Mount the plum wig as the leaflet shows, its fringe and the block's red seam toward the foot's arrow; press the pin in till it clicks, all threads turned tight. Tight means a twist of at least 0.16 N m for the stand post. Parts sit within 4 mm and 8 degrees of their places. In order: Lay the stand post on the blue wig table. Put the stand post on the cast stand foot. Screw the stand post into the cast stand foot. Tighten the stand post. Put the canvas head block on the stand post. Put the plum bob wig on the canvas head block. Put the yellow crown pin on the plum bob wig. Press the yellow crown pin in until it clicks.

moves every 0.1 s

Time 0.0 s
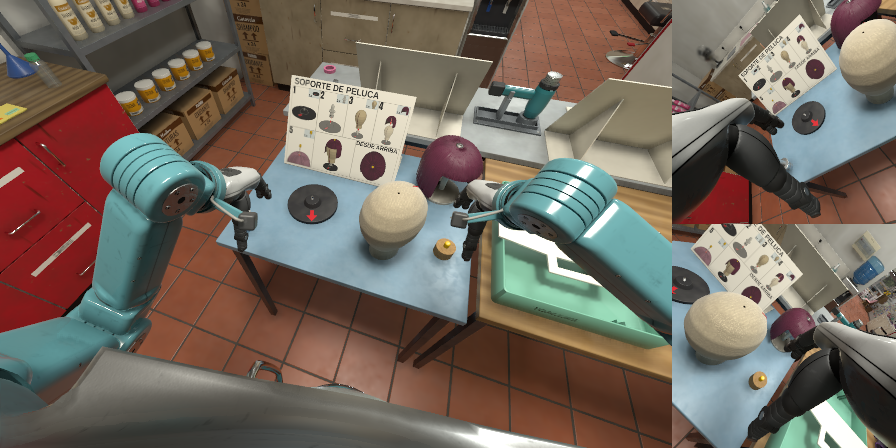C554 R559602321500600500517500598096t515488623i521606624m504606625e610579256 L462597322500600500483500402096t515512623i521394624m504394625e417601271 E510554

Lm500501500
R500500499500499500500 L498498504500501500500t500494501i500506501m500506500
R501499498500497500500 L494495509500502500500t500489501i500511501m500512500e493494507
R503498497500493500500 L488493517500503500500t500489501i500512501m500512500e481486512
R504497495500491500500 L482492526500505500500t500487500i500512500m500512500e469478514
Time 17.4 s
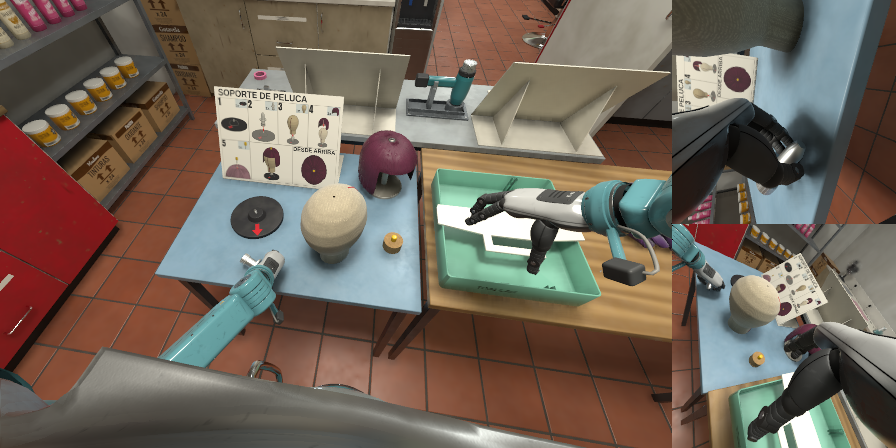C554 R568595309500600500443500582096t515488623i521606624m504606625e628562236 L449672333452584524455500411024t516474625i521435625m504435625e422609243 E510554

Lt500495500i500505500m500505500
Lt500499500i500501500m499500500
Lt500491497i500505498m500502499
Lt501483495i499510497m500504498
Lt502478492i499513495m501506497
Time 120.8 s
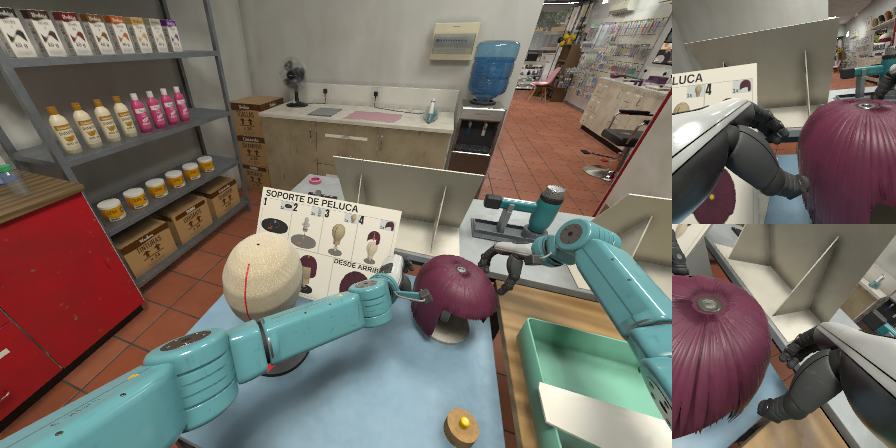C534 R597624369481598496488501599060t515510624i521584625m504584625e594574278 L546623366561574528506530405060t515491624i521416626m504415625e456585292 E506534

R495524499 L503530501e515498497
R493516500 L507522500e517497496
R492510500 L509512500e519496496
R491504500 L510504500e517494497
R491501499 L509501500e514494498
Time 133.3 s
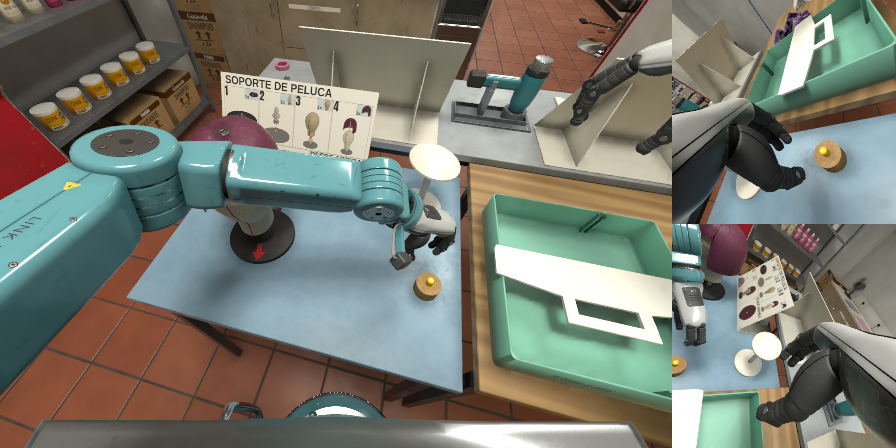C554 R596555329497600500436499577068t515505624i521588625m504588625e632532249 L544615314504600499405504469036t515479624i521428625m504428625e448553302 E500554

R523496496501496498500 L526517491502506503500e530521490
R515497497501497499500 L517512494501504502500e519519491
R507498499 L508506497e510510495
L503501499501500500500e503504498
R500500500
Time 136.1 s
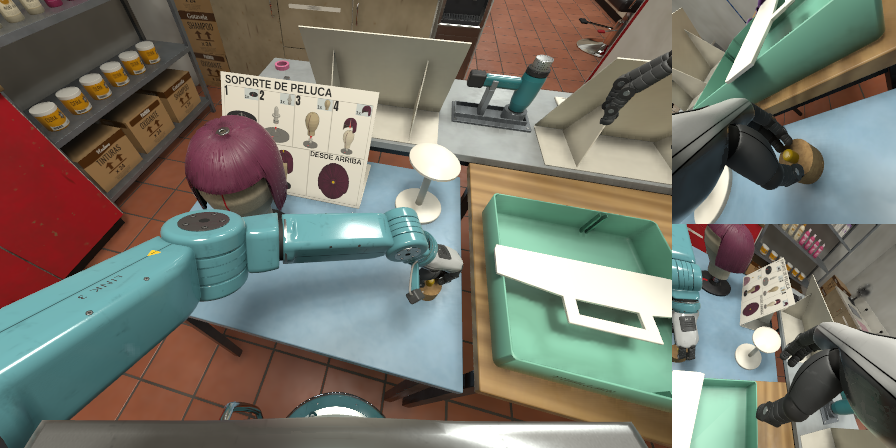C554 R603553328499600500433499574068t515505624i521588625m504588625e633532247 L552637311500600500403500476028t515475624i521432625m504432625e459574291 E500554

Lt500497500i500504500m500504500
Lt500497500m500504500
Lt500497500i500504500m500504500
Lt500496500i500504500m500504500
Lt500496500i500504500m500504500
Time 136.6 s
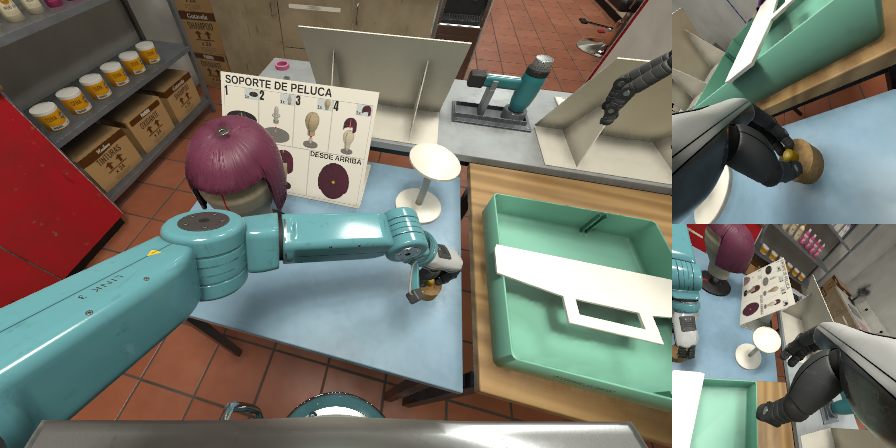C554 R603553328499600500433499574068t515505624i521588625m504588625e633532247 L552637311500600500403500476018t515470624i521437625m504437625e459573291 E500554

Lt500496500i500504500m500504500
Lt500496500i500504500m500504500
Lt500496500i500504500m500504500
Lt500498500i500502500m500504500
Lt500501500i500499500m500505500
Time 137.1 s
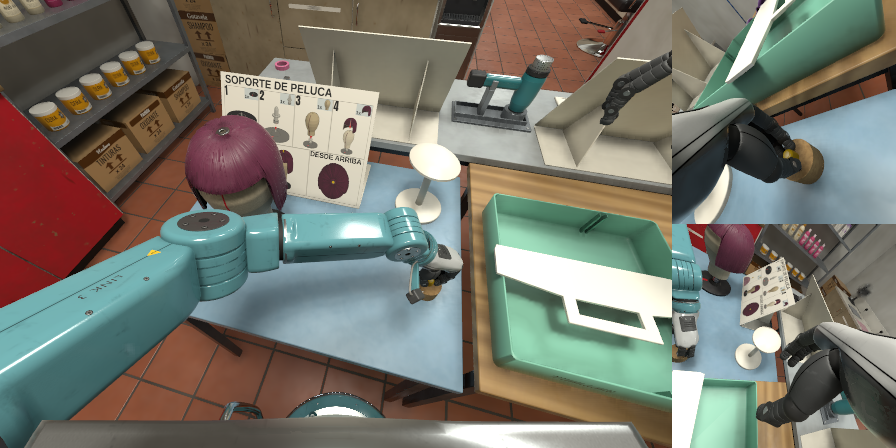C554 R603553328499600500433499574068t515505624i521588625m504588625e633532247 L552637311500600500403500476010t515467625i521441626m504443625e459573291 E500554

Lt500497499i500502499m500500499
Lt500491497i500506498m500501499
Lt500489497
Lt501489497i500506498m500503499
Li499507498
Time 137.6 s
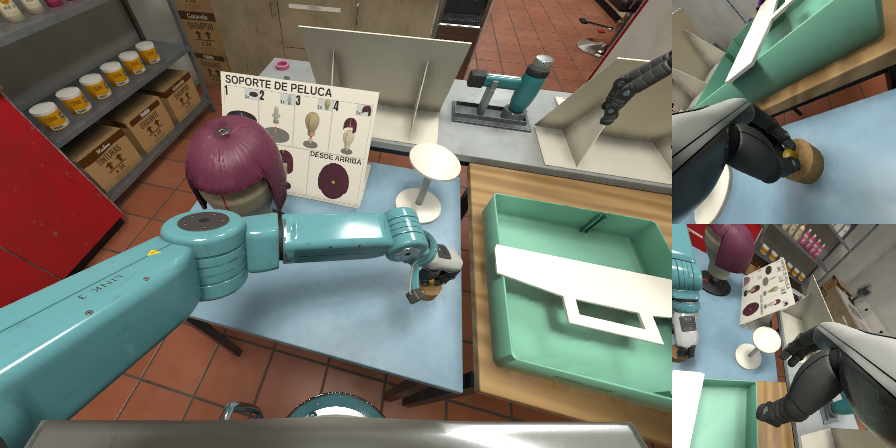C554 R603553328499600500433499574068t515505624i521588625m504588625e633532247 L552637311500600500403500476008t515465624i521442625m504442625e459573291 E500554

Lt501490497m500504498
hold
Lt501489497i500508497
L500496500
L500489500
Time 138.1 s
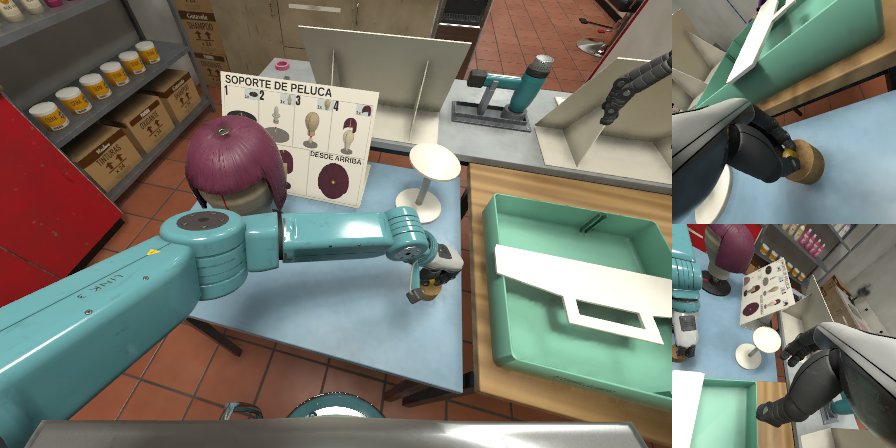C554 R603553328499600500433499574068t515505624i521588625m504588625e633532247 L552636311500600500403500476008t515465624i521442625m504443625e459573291 E500554

L500483500t501488496
L500479500i499508497
L500473500500499500500t501487496
L501465500i499509497
L498457501500498500500
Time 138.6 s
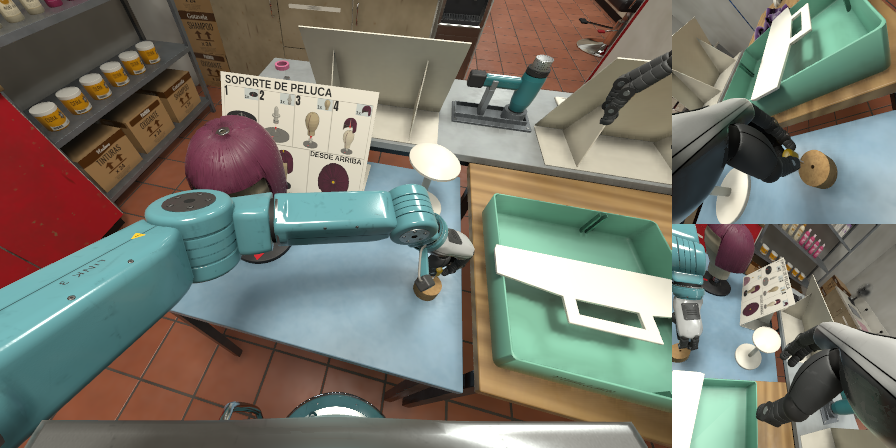C554 R603553328499600500433499574068t515505624i521588625m504588625e633532247 L552622311500600500403500475007t515465624i521442625m504443625e457568295 E500554

L494451502500497500500e491475513
L484452504500496500500m501504498e482474514
L471458506500497501500t502486495i499510496
L460466509499497501500
L453472510499497500500
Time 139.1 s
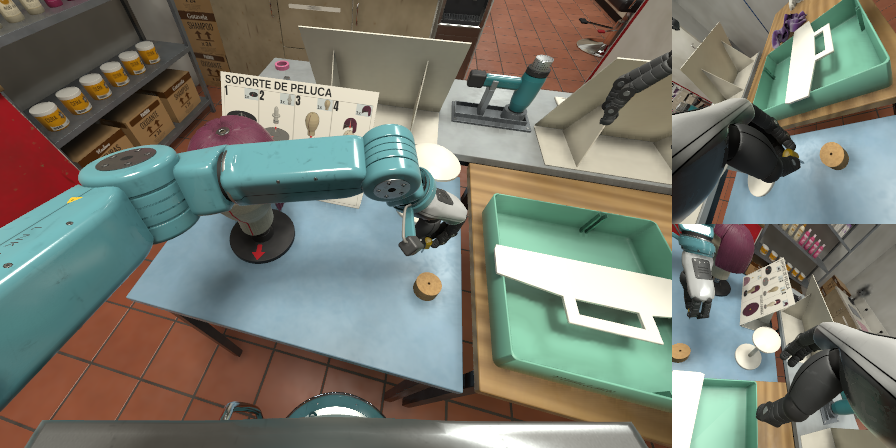C554 R603553328499600500433499574068t515505624i521588625m504588625e633532247 L538600314500600500405500469007t516465624i521442625m505443625e445557301 E500554

L450477510
L450479510500498500500
L450479511499497501500
L451479512
L452479513499498501500e459485492
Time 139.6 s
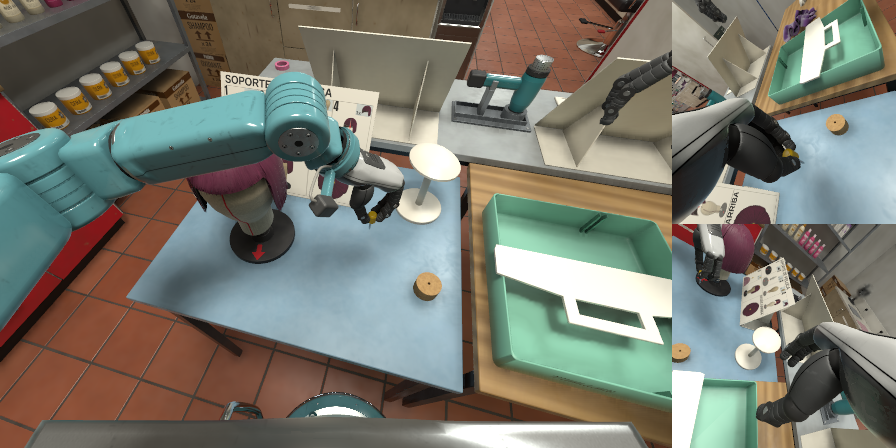C554 R603553328499600500433499574068t515505624i521588625m504588625e633532247 L512588319500600500406500465007t516465624i521442625m505443625e421552300 E500554

L455478514500498500500e460485490
L457477515500498500500
L459477516499498500500
L461477517499498501500
L463477518500497501500
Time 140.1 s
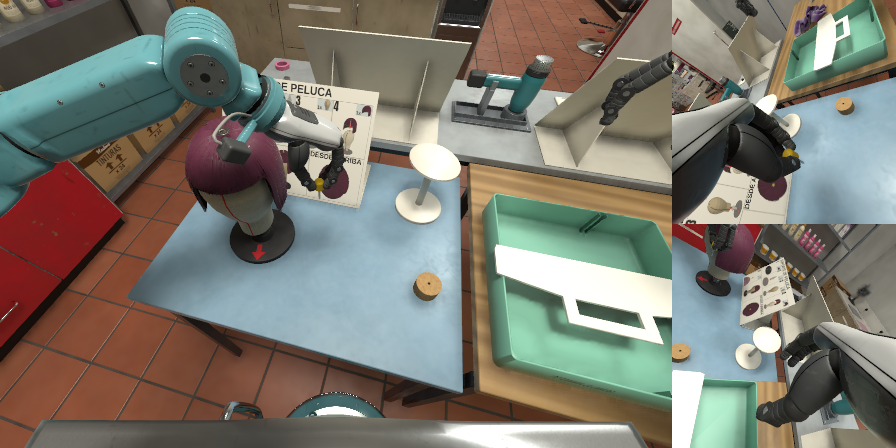C554 R603554328499600500433499574068t515505624i521588625m504588625e633532247 L491576327500600500408500461007t516465624i521442625m505443625e404545295 E500554

L464476519
L465476519500498500500
L465476519499498500500
L466476519500498500500
L466476519500498501500
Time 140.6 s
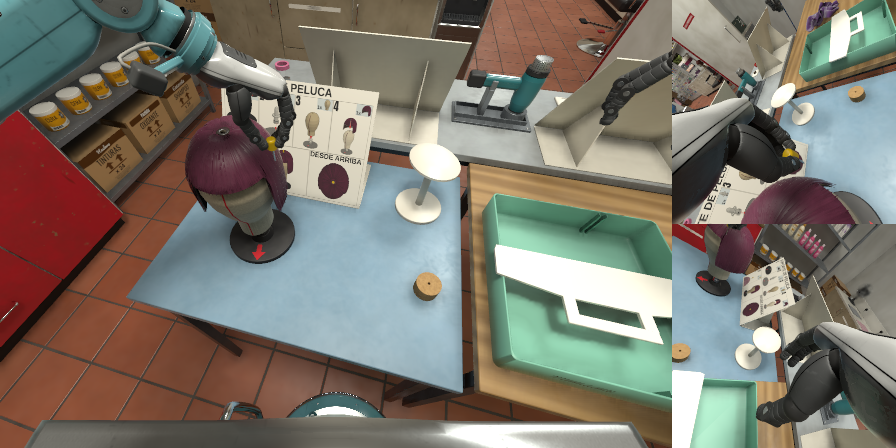C554 R603554328499600500433499574068t515505624i521588625m504588625e633532247 L472564337500600500409500458007t516465624i521442625m505443625e395540290 E500554

L465476519500497501500
L465476519e493486495
L466476519500498500500
L468481517500498500500
L473490514500498500500
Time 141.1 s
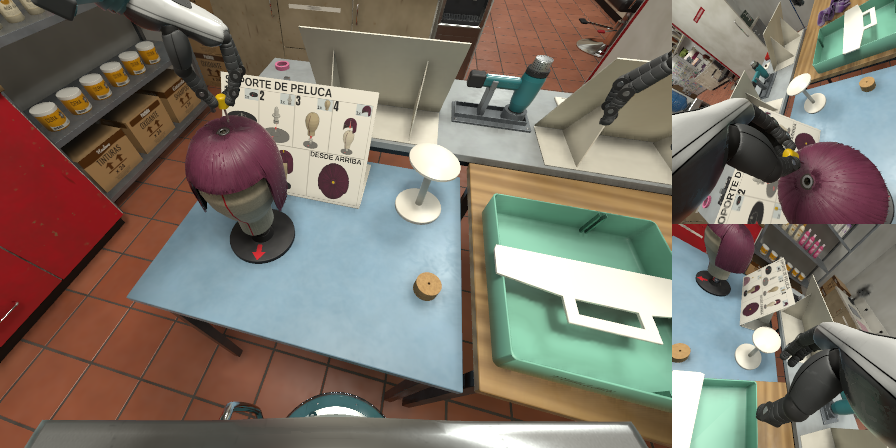C554 R603554328499600500433499574068t515505624i521588625m504588625e633532247 L455553347500600500411500454007t516465624i521442625m505443625e392534288 E500554

L481500510
L491509505
L498511502
L501507500
hold
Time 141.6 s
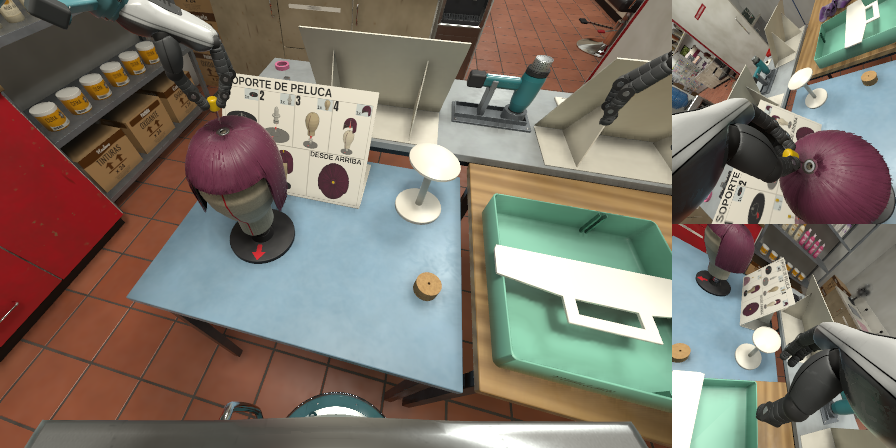C554 R603554328499600500433499574068t515505624i521588625m504588625e633532247 L451555349500600500411500454007t516465624i521442625m505443625e391536287 E500554

hold
hold
L499504500t502484495i499512496m500505498
L498508500499500499500t502484494
L498510500
L498509500499500499500i499512495
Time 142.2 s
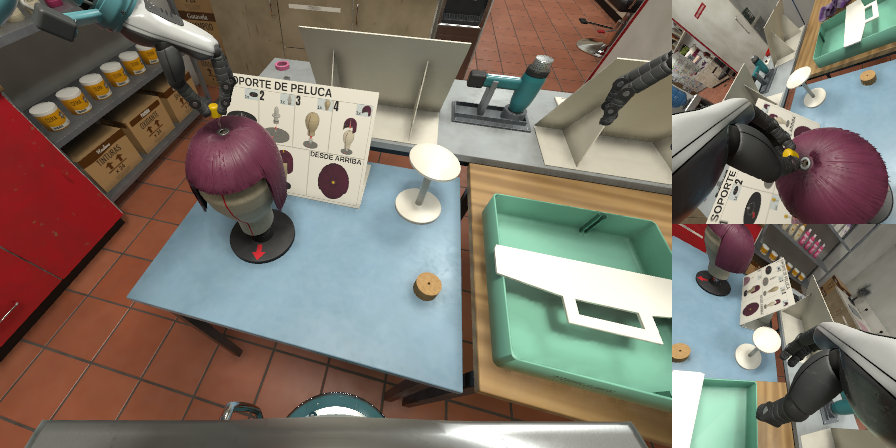C554 R603554328499600500433499574068t515505624i521588625m504588625e633532247 L451559349501600499411500454007t516464624i521442625m504443625e390537286 E500554

L499507500
L500507500
L500509500
L500510500
L500510500
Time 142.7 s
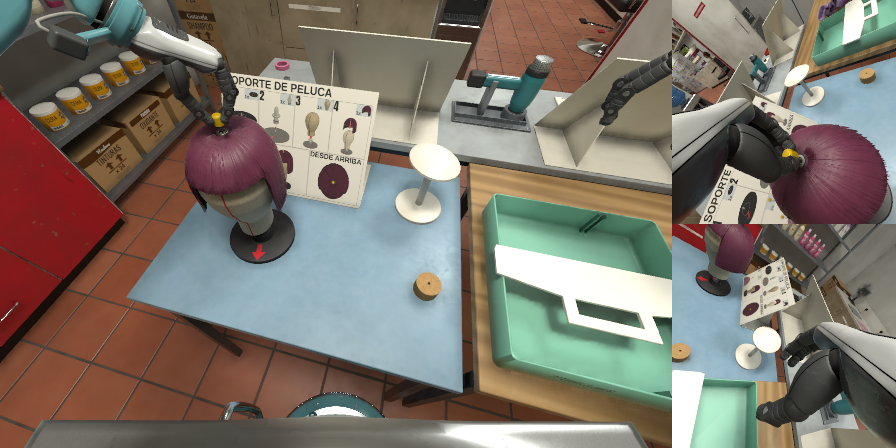C554 R603554328499600500433499574068t515505624i521588625m504588625e633532247 L451563349502600499411501454007t516465624i521442625m504443625e390539286 E500554

L500510500
L499508500
hold
hold
L499504500
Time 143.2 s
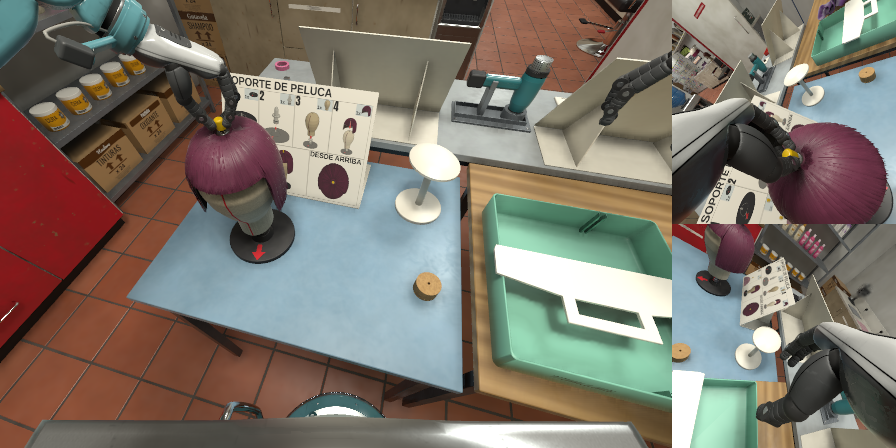C554 R603554328499600500433499574068t515505624i521588625m504588625e633532247 L451564349502600499411501454007t516465624i521442625m504443624e389540285 E500554

hold
Lt501492498i500506498m500502499
Lt501500500i500501500m500501500
Lt500501500i500499500m500499500
Lt500501500i500498500m500498500
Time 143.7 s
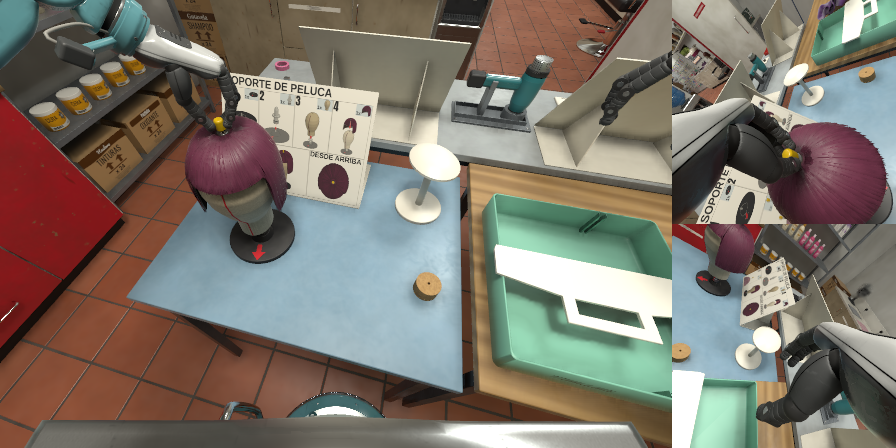C554 R603554328499600500433499574068t515505624i521588625m504588625e633532247 L451565349502600499411501454010t516467624i521441625m504443625e389540285 E500554

Lt500502500i500498500m500497500
Lt500502500i500497500m500497500
Lt500506500i500494500m500492500
Li499493500
Lt499504500i500495500
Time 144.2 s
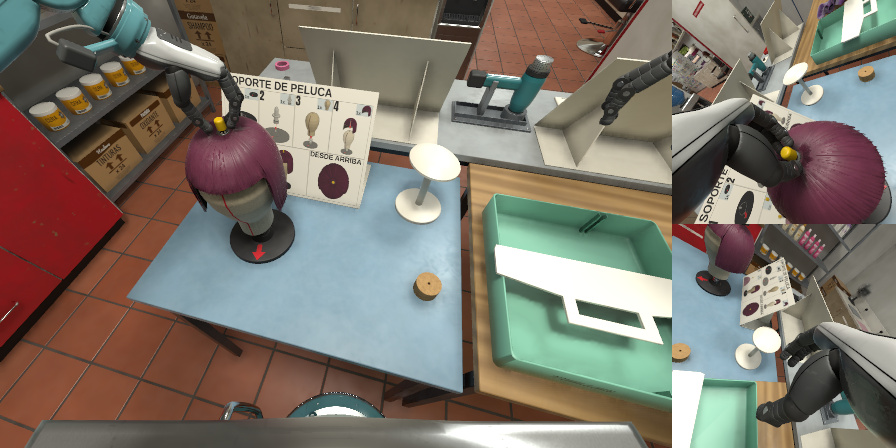C554 R603554328499600500433499574068t515505624i521588625m504588625e633532247 L451565348501600499411501454023t516472624i521434625m504434625e389541285 E500554

Li500498500m500498501
L500496500
L500489500i500501500
L501484499501500501500
L501484499
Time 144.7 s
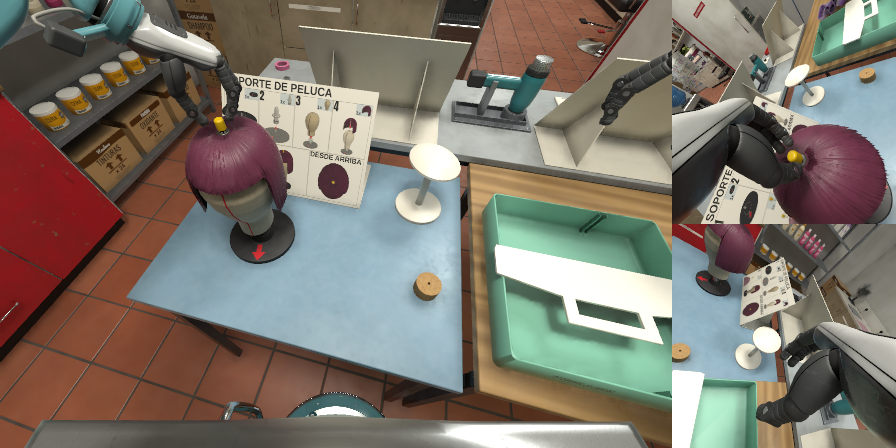C554 R603554328499600500433499574068t515505624i521588625m504588625e633532247 L451561348501600499411500454025t515473624i521433625m504433626e390539286 E500554

L501488499501500502500
L500494500e499493499
hold
hold
Lt500496500i500504500m500506500
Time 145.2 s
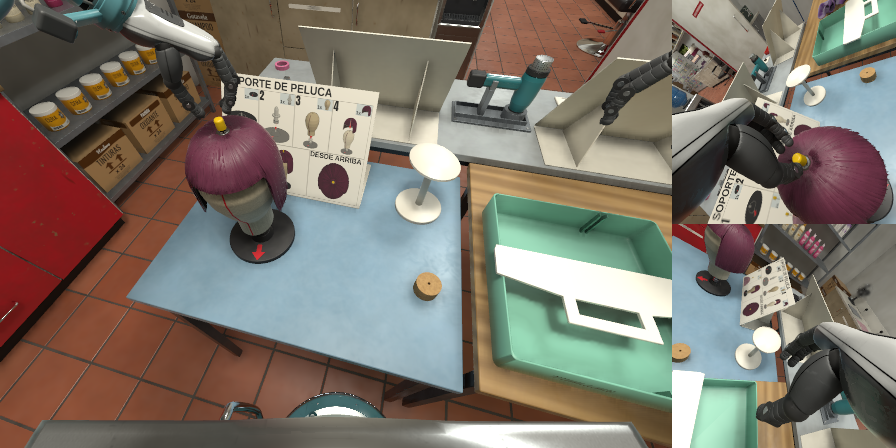C554 R603553328499600500433499574068t515505624i521588625m504588625e633532247 L451558348499600500411499454025t515473624i521434625m504433626e390536286 E500554

hold
Lt500496500i500505500m500506500
Lt500496500i500505500m500506499
Li500505500m500506500
Lt500496500i500505500m500505500
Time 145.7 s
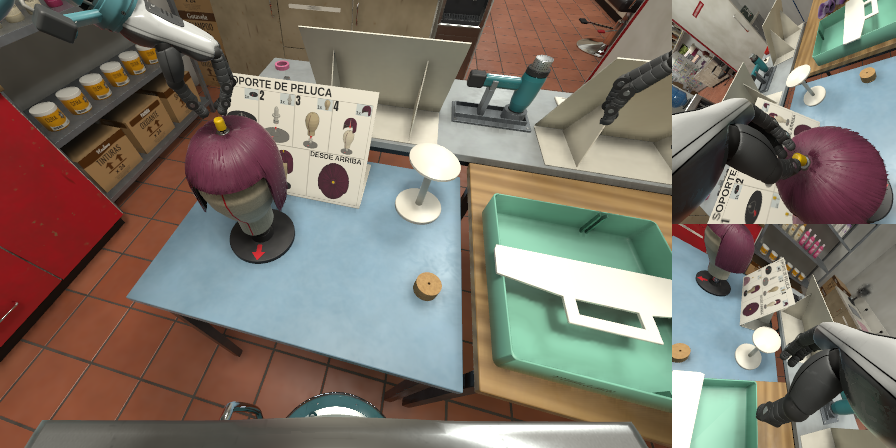C554 R603553328499600500433499574068t515505624i521588625m504588625e633532247 L451558348499600500411499454010t515467624i521441625m504443625e390536286 E500554

Lt500496500i500505500m500505500
Lt500496500i500505500m500505500
Lt500496500i500505500m500505500
Lt500496500i500505500
L500501500t500496500
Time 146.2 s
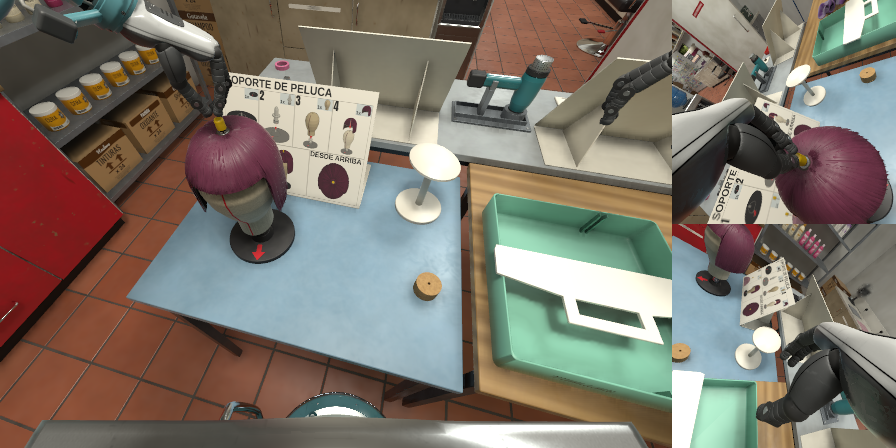C554 R603553328499600500433499574068t515505624i521588625m504588625e633532247 L451558348499600500411499454000t515461624i521448626m504450626e390536286 E500554

L500504500t500496500
L500506500t500498500
L500507500t501492497i499507497m500503498
L500507500t502481492i498514494m500506497
L500508500t502478490i498517492m501509496
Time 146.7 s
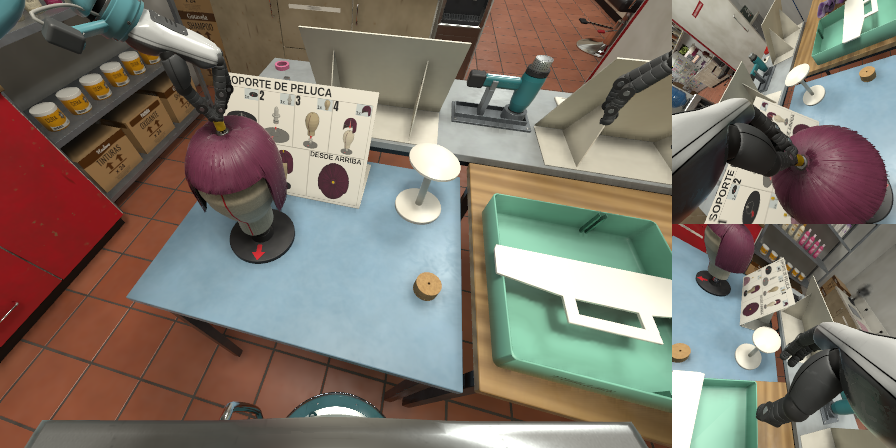C554 R603553328499600500433499574068t515505624i521588625m504588625e633532247 L451561348500600500411500454000t515458624i520450625m504453624e389537286 E500554

L499510500500500500500t502486495i499512496m501505499
L499510500t501496498i501506498m500500501
L499509500t501496499
hold
L499503500t500498499i499501499m500495501
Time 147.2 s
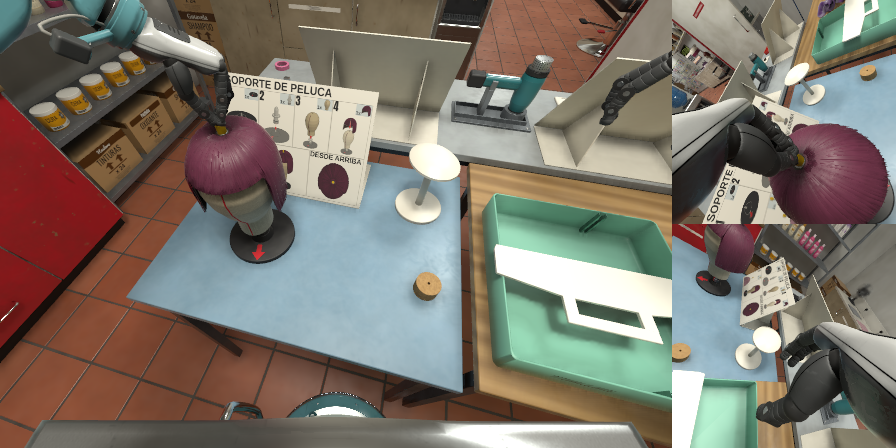C554 R603554328499600500433499574068t515505624i521588625m504588625e633532247 L451562348500600501411500454000t515459624i522450626m504454624e389539285 E500554

L499496500t500514502i501485503m499480504
L499489499t500527501i501469501m499460504
L500481499t500535501i501468500m500462501
L500477497t500526499i499478498
L500476496t500515499i498486498m501490497
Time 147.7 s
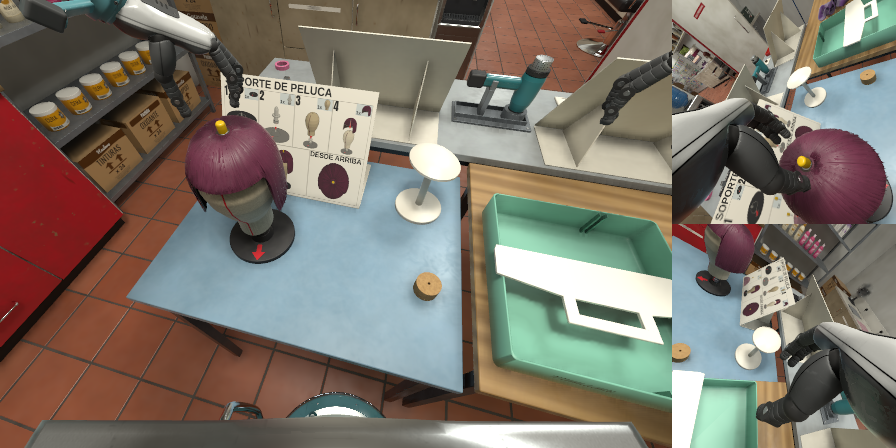C554 R603553328499600500433499574068t515505624i521588625m504588625e633532247 L450555347500600500411500454062t515492625i522416626m504413626e390536286 E500554

L500477494i499493499
L500476494
L500478494
L500483495
L500489497
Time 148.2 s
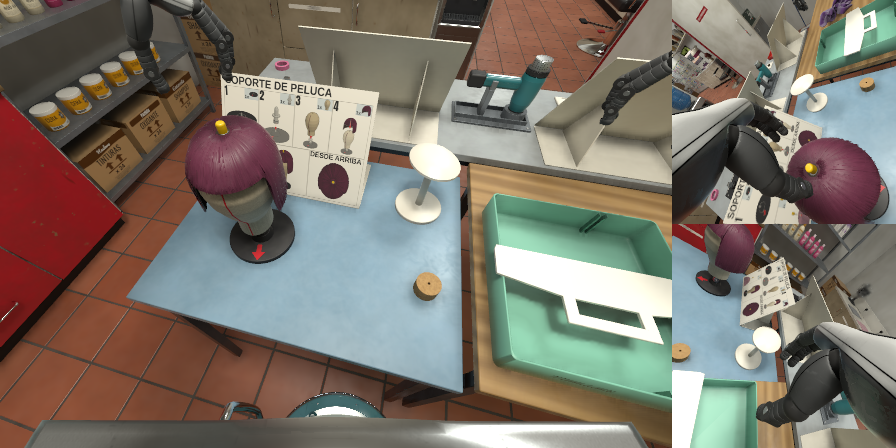C554 R603553328499600500433499574068t515505624i521588625m504588625e633532247 L450544344500600500411500454070t515496625i521411626m504411625e391531286 E500554

hold
hold
hold
hold
hold
